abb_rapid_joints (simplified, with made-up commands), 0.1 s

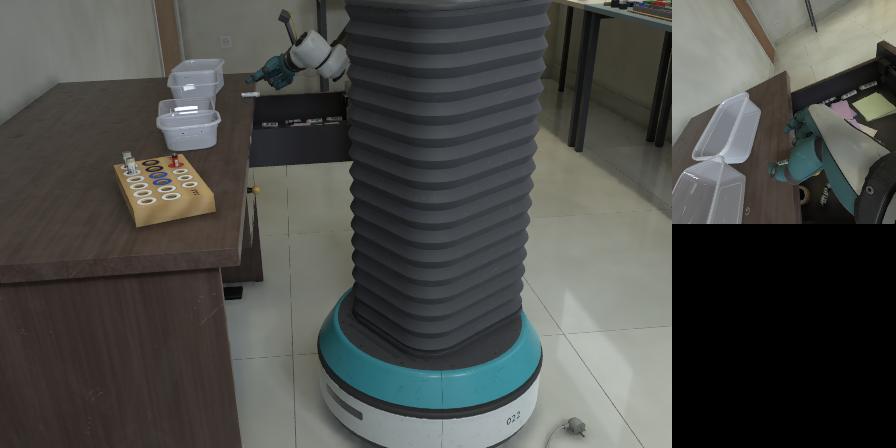R joints -50 32 106 -41 -76 -153, 134 -542 777, 67 -59 -46, -72 -67 -18, 36, tips 15 12 124, 15 82 126, 7 44 74, -10 41 65, -21 39 60. Torso joints 343. Base. Camera 977 961 1141, -53 -73 -42, -80 60 -3
MoveAbsJ [-49.5,31.9,105.8,-40.6,-76.3,-153.1], v10, fine, tool0;
g_MoveTo 36.2;
Set_thumb [14.9,11.9,124.0];
Set_index [14.6,82.4,125.5];
Set_middle [6.6,43.9,73.8];
Set_ring [-10.2,40.7,65.4];
Set_little [-21.4,38.6,59.7];
Set_torso [343.3];
Set_base [0.0,0.0,0.0];

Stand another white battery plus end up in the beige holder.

MoveAbsJ [-51.6,28.5,100.4,-55.0,-68.5,-154.5], v600, fine, tool0;
Set_thumb [14.8,11.8,124.0];
Set_index [14.6,83.0,125.6];
Set_middle [6.7,43.9,73.5];
Set_ring [-10.2,40.7,65.5];
Set_little [-21.2,38.7,59.8];
Set_base [-0.1,-0.1,0.0];
